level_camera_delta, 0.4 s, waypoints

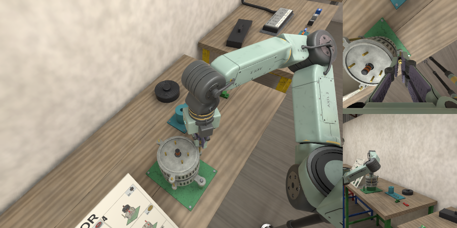R 36 519 286, -1 100 0, 97 1 23, 6. Base. Camera 700, -8 79 60, 100 10 0

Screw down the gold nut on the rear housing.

R500500502499597499510 B500500500
